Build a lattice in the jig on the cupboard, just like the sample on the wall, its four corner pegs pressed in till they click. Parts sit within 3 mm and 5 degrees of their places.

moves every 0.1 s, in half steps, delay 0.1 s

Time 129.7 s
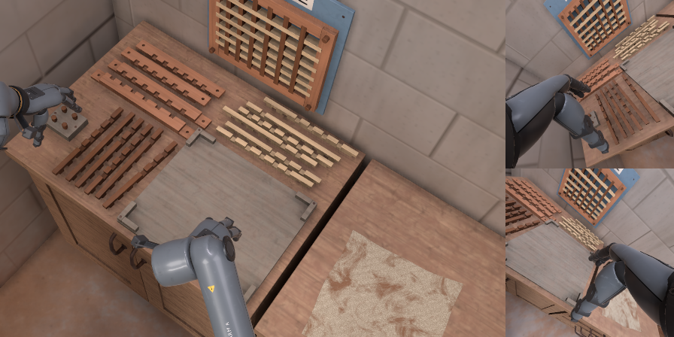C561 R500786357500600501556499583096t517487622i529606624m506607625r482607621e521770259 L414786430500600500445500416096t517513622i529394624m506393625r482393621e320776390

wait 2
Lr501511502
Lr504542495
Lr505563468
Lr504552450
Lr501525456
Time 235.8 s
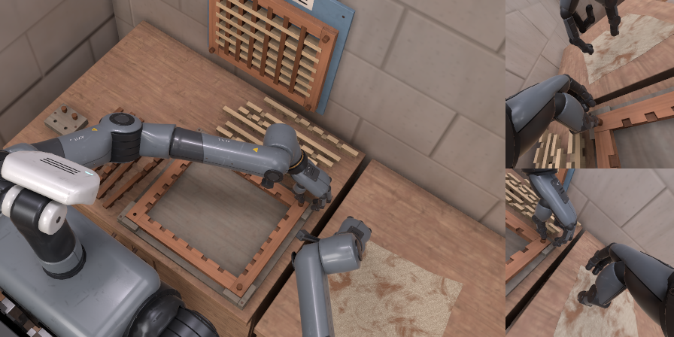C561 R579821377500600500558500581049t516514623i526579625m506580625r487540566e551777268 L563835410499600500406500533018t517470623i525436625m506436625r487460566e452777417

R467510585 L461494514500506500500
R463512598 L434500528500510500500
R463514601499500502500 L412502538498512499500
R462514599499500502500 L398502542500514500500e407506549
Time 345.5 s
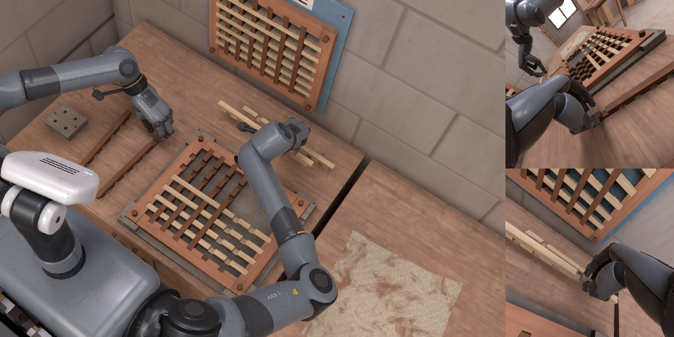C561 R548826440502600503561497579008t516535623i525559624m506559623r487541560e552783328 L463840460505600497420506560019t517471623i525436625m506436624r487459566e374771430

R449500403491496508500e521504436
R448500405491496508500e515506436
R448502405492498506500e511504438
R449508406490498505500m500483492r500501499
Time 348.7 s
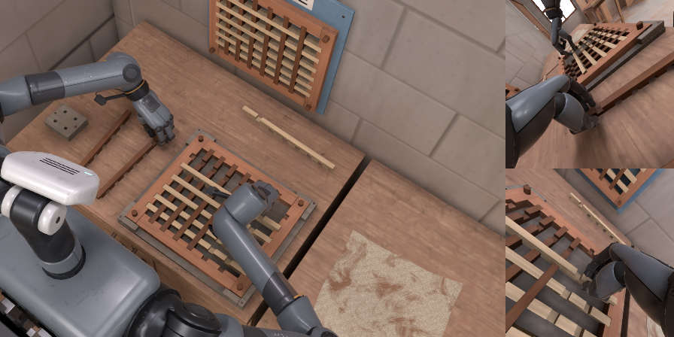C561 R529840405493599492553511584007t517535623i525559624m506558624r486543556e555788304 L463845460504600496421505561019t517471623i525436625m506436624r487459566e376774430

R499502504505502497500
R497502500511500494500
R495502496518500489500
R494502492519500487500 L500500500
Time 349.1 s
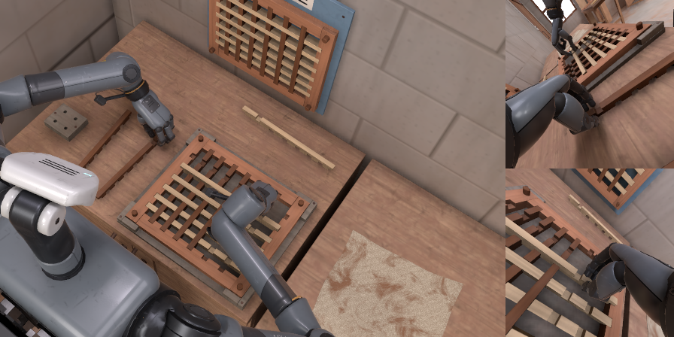C561 R529840406497600497554504584007t517534623i525559624m506558624r486543556e554789302 L463845460504600496421505561019t517471623i525436625m506436624r487459566e376774430

R495502490518500489500e495504475
hold
R501504498499500502500
hold
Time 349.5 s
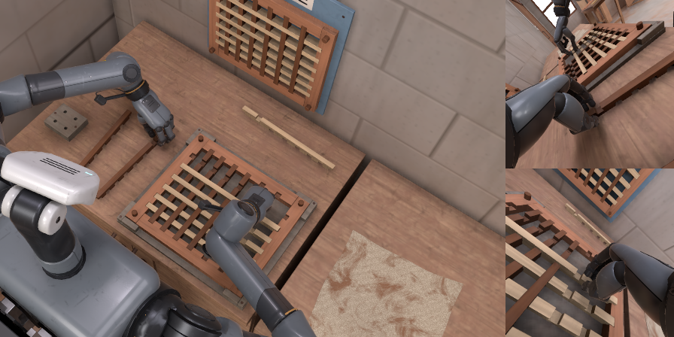C561 R529840405504600506554493584007t517535622i525559624m506559624r486543556e553790299 L463845460504600496421505561019t517471623i525436625m506436624r487459566e376774430

hold
hold
hold
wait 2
R500502500502498501500t502518493i499491496m500492496 Lt500495500i500505500m500504500
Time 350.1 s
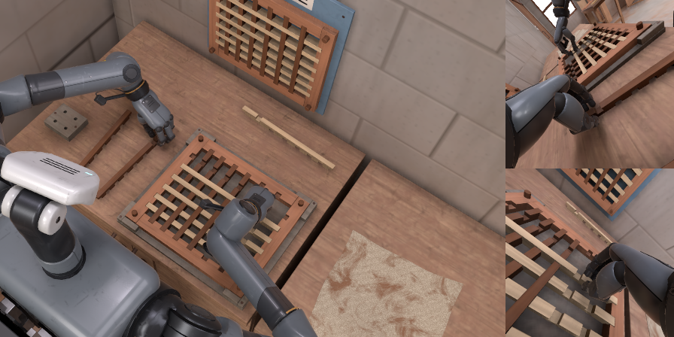C561 R529841405502600505554495584007t517535622i525559624m506558624r486543556e553790299 L463845460504600496421505561019t517471623i525436625m506436624r487459566e376774430

R500504500504498501500t500501500i500499500m500499500
R501504498t500499500i500501500m500501500 Li499505500m500504500
R500504500t500499500i500501500m500501500 Lt500501500i499506500m500505500
Rt500499500i500502500m500502500 Lt501487496i499507498m500506498r500500499
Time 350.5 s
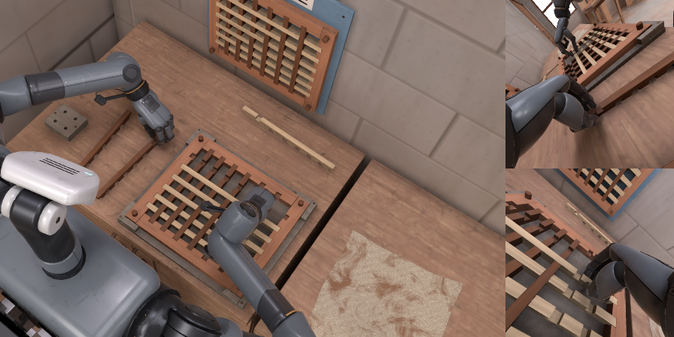C561 R529842405502600507553493584012t517532623i525561624m506560624r486543556e553790298 L463845460504600496421505561012t517468624i525440625m506440625r487459566e376774430

R498500499t500499500i500502500m500502500 L500498500t503472488i499513494m500511494r500500497
R500498497t500499499i500502500m500502500 L500488500t505460480i499517491m500515491
R501492498 L500474500t505463481r500500497
R503480500t500498500m500501500r500499503 L500450500i498519492m500517491r500500497
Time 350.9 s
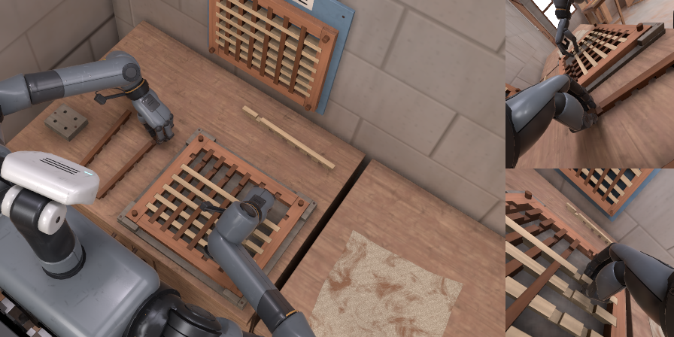C561 R529841405502600507553493584015t517531622i525563624m506562624r486543556e553790298 L463843460504600496421505561008t516465623i525441624m506441624r487459563e375772430

R507466501m500501500r500498506 L503432497t506465482
R534456503497502500500t500499501m500501500r500497507 L523430486502500501500r500500497
R566454506m500501500r500499506 L547440470502500504500
R592466510496502502500r500500505e528452492 L572464456502498504500r500499497e531496516
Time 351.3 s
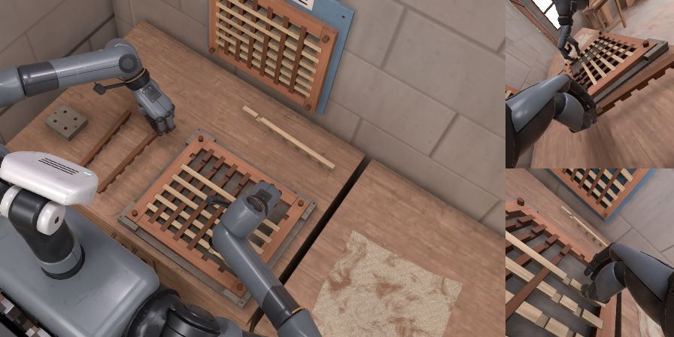C561 R536832405502600506554494584017t517530623i525563624m506563624r487540563e557785297 L467829457503600497420504560008t516465623i525441625m506441624r487459560e375768432

R603478512496504502500e524454494 L590488448502498504500e547508519
R605482514496504502500e520460496 L595500445503498505500
R603484512497504500500e516466500 L595500442503498505500i498520491r500499498
R601484511497504500500 L592498442505498504500
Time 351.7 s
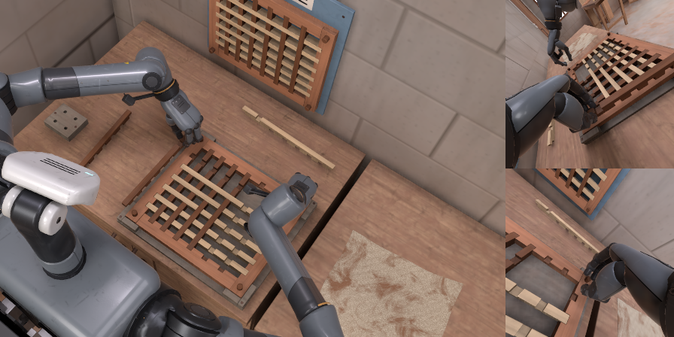C561 R558828408501600503556497583017t517530623i525563624m506564624r487540566e561776296 L487828446498600499419499559007t516465623i525441625m506441624r487458557e387770435

R596484511497504500500 L592498442505498504500
R579486510 L594500443505498504500
R553492506498502499500 L594500443505498504500
R527494502 L592500445505498504500
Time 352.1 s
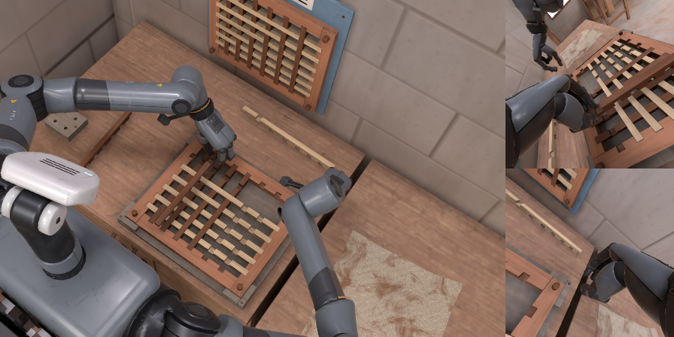C561 R575826410500600501558499581017t517530623i525563624m506564624r487540566e563772298 L507828434495600502419494558007t516465623i525441625m506441624r486457556e404774437

L591500444505498504500
R501500498500500500500 L590504445503498503500
L584512448503498503500
R500500500 L557526465
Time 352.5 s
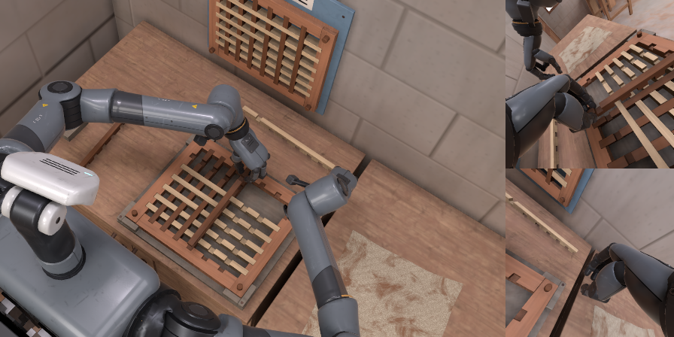C561 R576825410500600501558499581017t517530623i525563624m506564624r487540566e563772298 L526829422491599505418490557007t516465623i525441625m506441624r486457556e424776434

L527536484e529506488
L505526497
L499508502
hold
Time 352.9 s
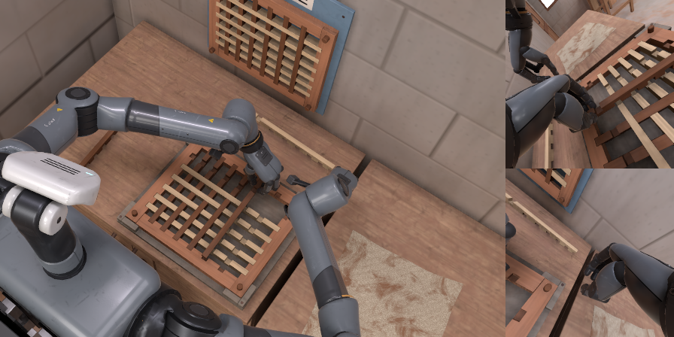C561 R576825410501600501558499581017t517530623i525563624m506564624r487540566e563771298 L530834420491599505418490556007t516465623i525441625m506441624r486457556e428777432

hold
L500512500499500502500
L499522502499502502500
L497520503
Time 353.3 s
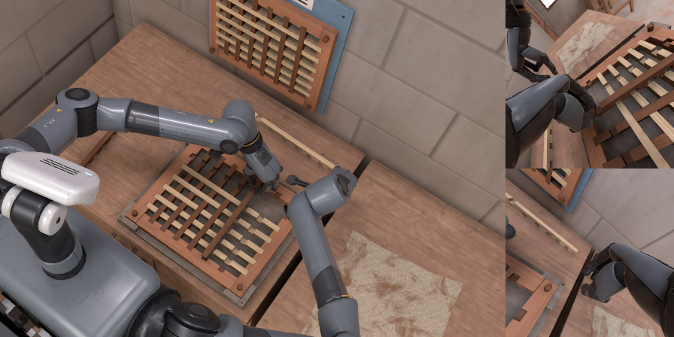C561 R576825410500600501558499581017t517530623i525563624m506564624r487540566e563771298 L530836420491599505418490557007t516465623i525441625m506441624r486457556e428778431

L500510506
L502506501
L500508500
L500510500
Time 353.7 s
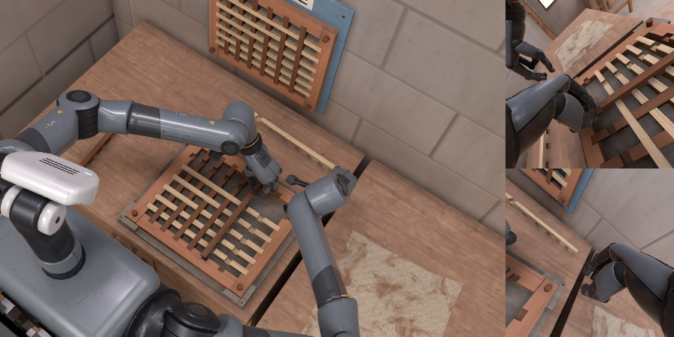C561 R576825410501600501558499581017t517530623i525563624m506564624r487540566e563771298 L530838421491599505419490557007t517465623i525441625m506441624r486457556e428778431

L500510500499500502500
L498508499497500500500t507465483
L500506497496500502500
L503504497
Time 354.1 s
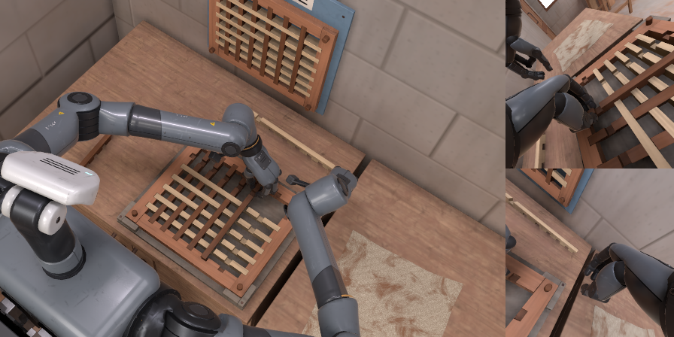C561 R576825410500600501558499581017t517530623i525563624m506564624r487540566e563771298 L530840421490599503419490557007t517465623i525441625m506441624r486457556e429779430

L505502497
L507502495
L508502497
L508502497
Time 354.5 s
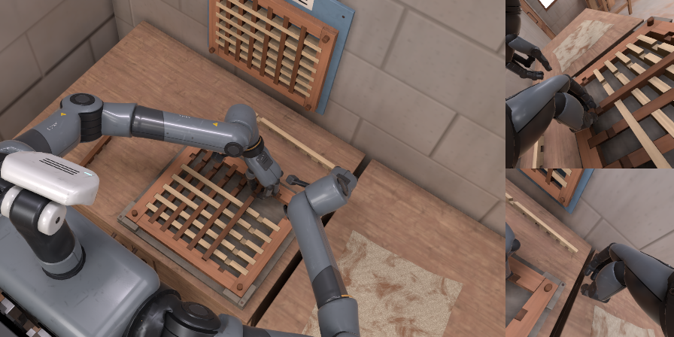C561 R576825410501600501558499581017t517530623i525563624m506564624r487540566e563771298 L531841420490599503419490558008t517465623i525441624m506441624r486457556e430779430

L508500497
L502500494500500497500
L500500494497500495500
L497500497492500491500
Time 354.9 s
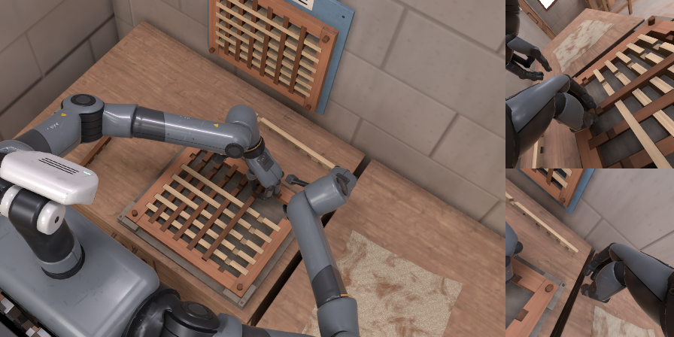C561 R576825410501600501558499581017t517530623i525563624m506564624r487540566e563771298 L531841420491600502419492558008t517466623i525442624m506442624r486457556e430780429

L494500500487498484500
L492500503486498480500
L490502505487500481500
L496504505494500492500
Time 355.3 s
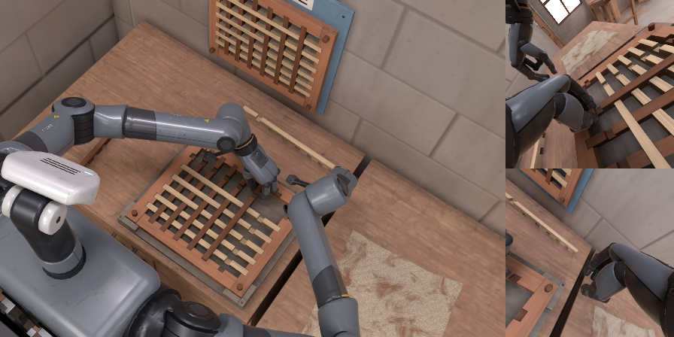C561 R576825410500600501558499581017t517530623i525563624m506564624r487540566e563771298 L531841420504600493419507558008t517465623i525441624m506442624r486457556e423784429

L500506503500500503500
L503504500
hold
R499500502 L499500502
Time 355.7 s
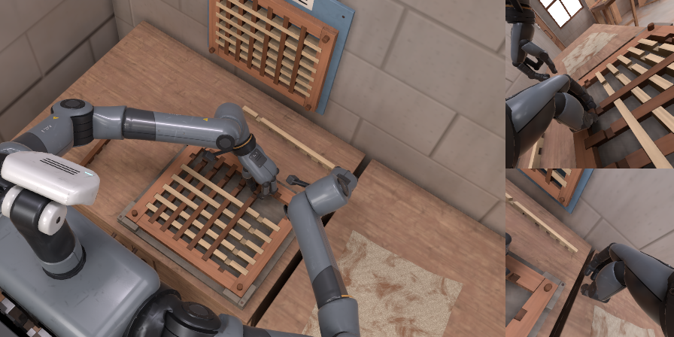C561 R576825410500600501558499581017t517530623i525563624m506564624r487540566e563771298 L531842420503600493419506558008t517466623i525442624m506442624r486457556e424784429

hold
R498500499 L500500500t505472488i499515494m500512494
L501500498500500503500t501490497i500505498m500504498
L503502497499502502500t500501500i500499500m500499500
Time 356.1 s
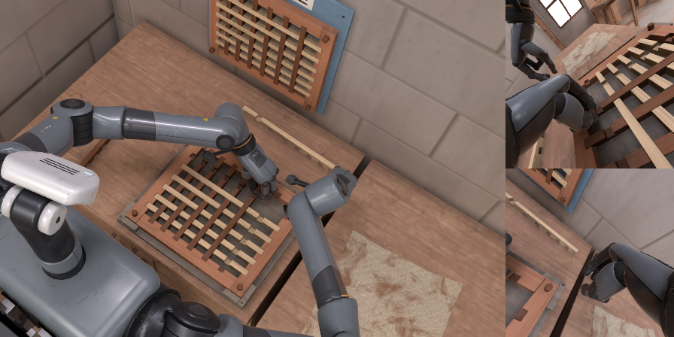C561 R576825410501600501558499581017t517530623i525563624m506564624r487540566e563771298 L531842420502600493419506558008t517466623i525441625m506441624r486457556e425784429

L501504498t500501500i500499500m500499500
R500500503 Lt500501500i500498500m500498500
R490502518 Lt500501500i500498500m500498500
R477504539 Lt500503500i500497500m500497500
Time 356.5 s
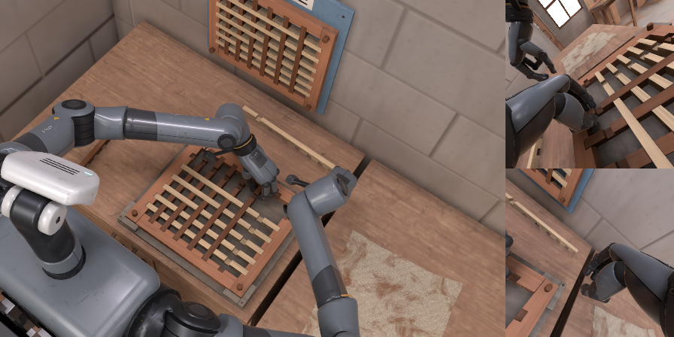C561 R575825411500600501558499581017t517530623i525563624m506564624r487540566e563772300 L531843420502600493419506558013t517469623i525439625m506439624r486457556e425784429

R464506564501502498500 L499498502t500502499m500498500
R452508583 L499494502m500499500
R444510592501502498500 L496478502t500501500r500501504
R445510595503502497500e473518593 L488464505t500500501r500501505
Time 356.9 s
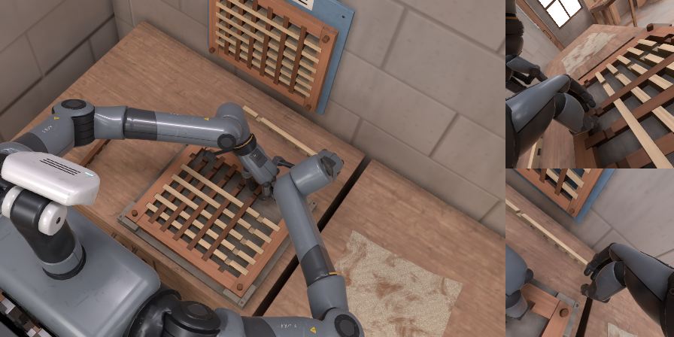C561 R566827427501600501559499581017t517530623i525563624m506564624r487540566e559778316 L531841420502600493419506558017t517471623i525436625m506437624r487458557e424783429

R445510595e467512593 L457460516500498500500m500499501r500501505
R443508594504500498500e460510592 L426464528r500501506
R443508594504502498500e451506590 L403480535502498501500r500501505
R443510594503502497500e444500592 L395494539502498501500r500501504
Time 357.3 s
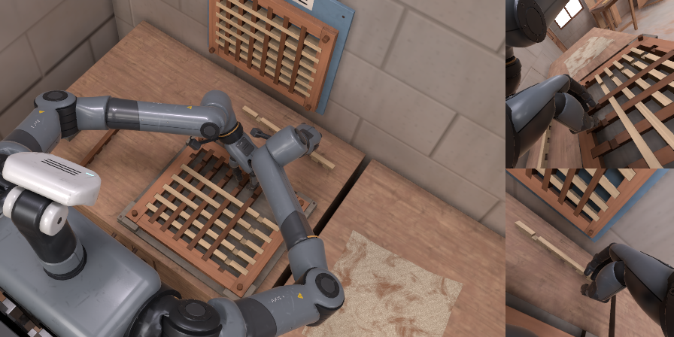C561 R554830448502600503560497580017t517530623i525563624m506564624r487540566e550780336 L517834425502600494418506557018t517471624i525436625m506436625r487459564e410781434

R445510595503502497500 L394500540500498500500
R446510593 L394500540500498500500r500500501
R449514590504502498500 L395500539500498500500e406472496
R451522584 L395502539500498500500e410466491
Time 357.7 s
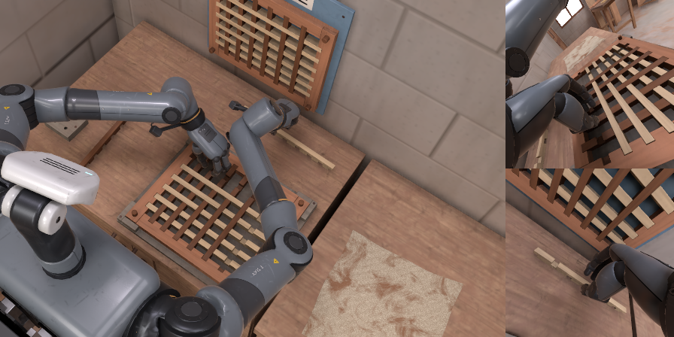C561 R543832468503600503561496579017t517530623i525563624m506564624r487540566e534778356 L494833434503600495417506556018t517471624i525436625m506436625r487460566e389777433

R466530558 L394500540500498500500
R484536528 L394500540500496500500
R499526507 L396500537
R503510500 L398500539502498501500
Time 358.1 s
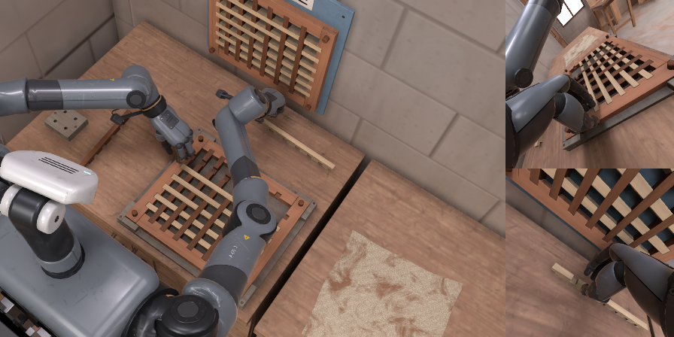C561 R537839476503600504561495579017t517530623i525563624m506564624r487540566e521777365 L471833443504600495416506554018t517471624i525436625m506436625r487460566e370769429

L398500539502498501500
R501500498501500498500 L397502540
L395502542500498500500e451446474
L395502542502496501500
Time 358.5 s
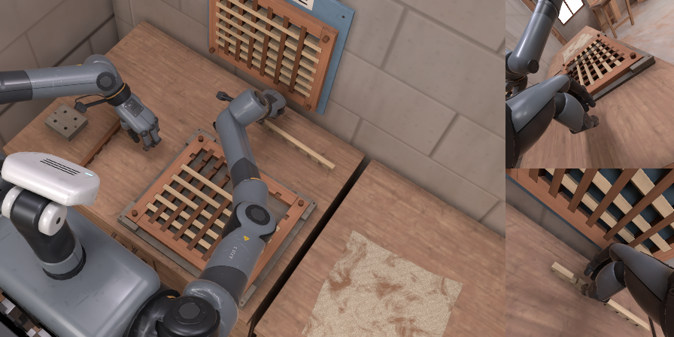C561 R538839476504600505561494579017t517530623i525563624m506564624r487540566e522777364 L449833451505600496415506553018t517471624i525436625m506436625r487460566e358759423

L397504540502496501500
L405510534
L434524525
L467536514
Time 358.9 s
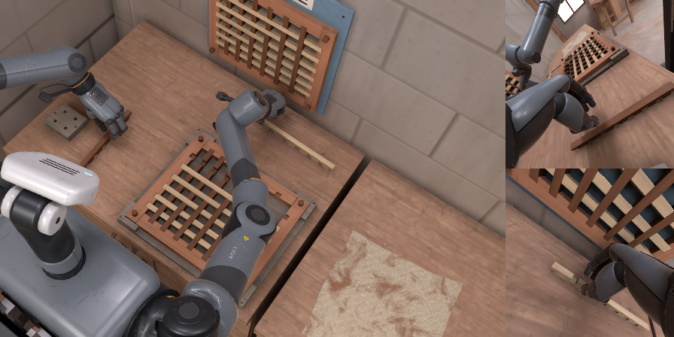C561 R538839476504600505561494579017t517530623i525563624m506564624r487540566e522777364 L430836458505600497414505551018t517471624i525436625m506436625r487460566e353752419

L490526505
L499510502
hold
L500498497
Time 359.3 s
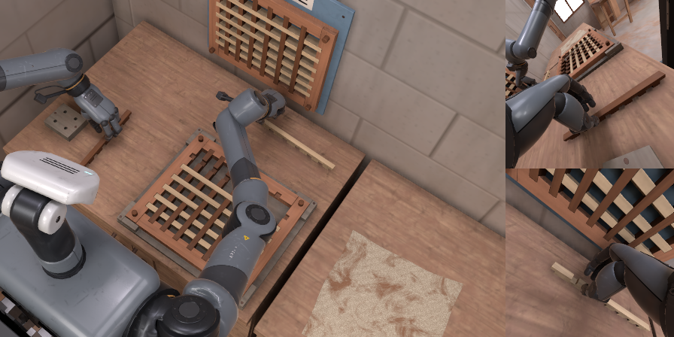C561 R538839476504600505561494579017t517530623i525563624m506564624r487540566e522777364 L429839459504600497414505551018t517471624i525436625m506436625r487460566e353754419

hold
hold
R500508500
R500514500
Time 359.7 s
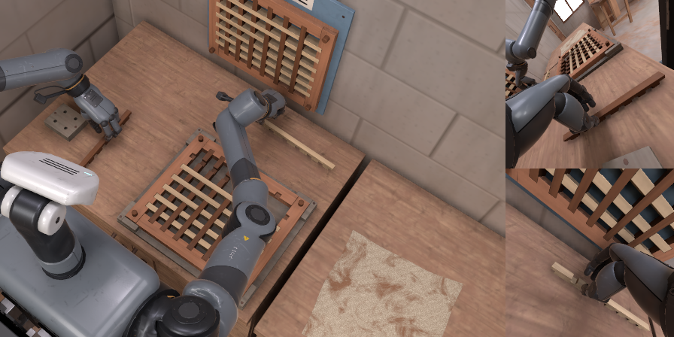C561 R538839476504600505561494579017t517530623i525563624m506564624r487540566e521777364 L428839459504600497414505551018t517471624i525436625m506436625r487460566e353754419

R500518500502500501500
R498518499
R501516498
R500512500
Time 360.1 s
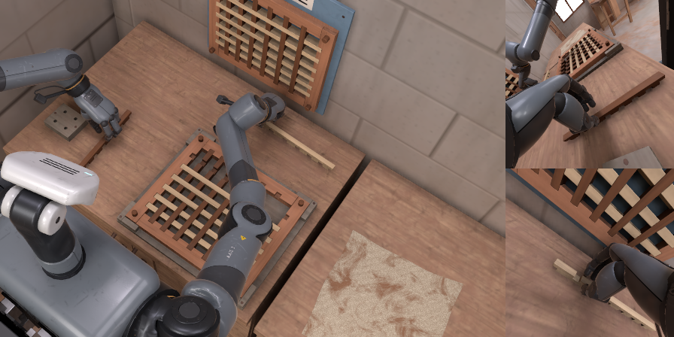C561 R538843476503600505561494579017t517530623i525563624m506564624r487540566e519778365 L428839459504600497414505551018t517471624i525436625m506436625r487460566e353754419

R500508500
R498506499
hold
hold
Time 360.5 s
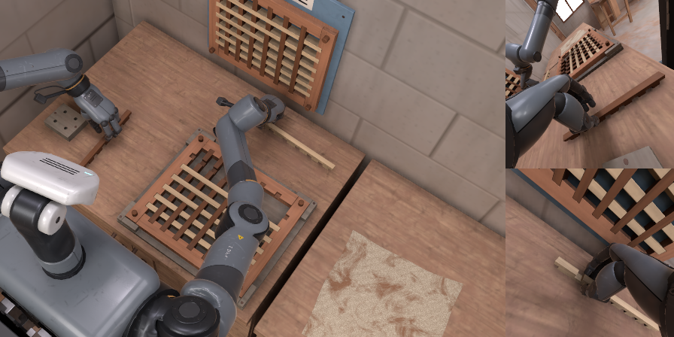C561 R538844476503600505561494579017t517530623i525563624m506564624r487540566e518779365 L428839459504600497414505551018t517471624i525436625m506436625r487460566e353754419

hold
R500500500t500504500i500497500m500496500
hold
Ri500497500m500496500
Rt500499500i500496500m500501500
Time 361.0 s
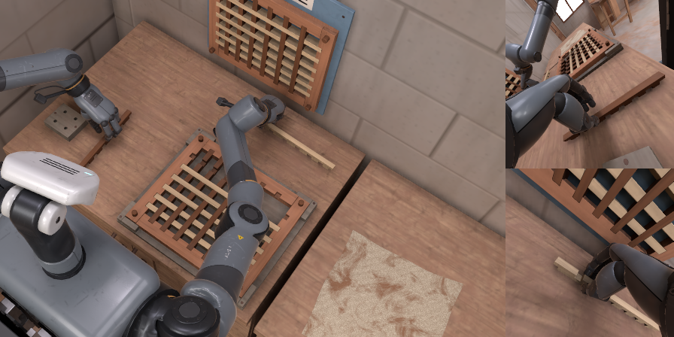C561 R538845476503600505561494579012t517532623i525561624m506561625r487540566e518779365 L428839459504600497414505551018t517471624i525436625m506436625r487460566e353754419

Rm500501500
Rt500506499i500499500m500497499
Rt502522493i499493497m500489496r500500498
Rt504535484i499486494m500483492r500500497
